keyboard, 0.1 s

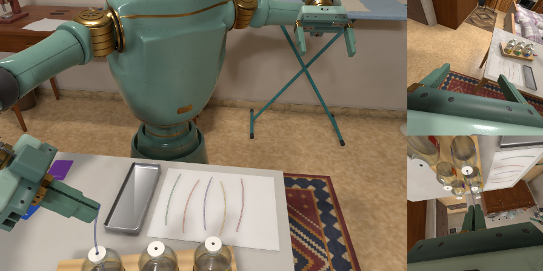R -159 337 285, 74 67 5, -6 -1 100, 3. L 302 277 733, 0 53 -85, -100 -2 -2, 110. Camera 544, 0 59 81, 100 0 0

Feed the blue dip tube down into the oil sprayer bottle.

R> a2 f9 l2 z3
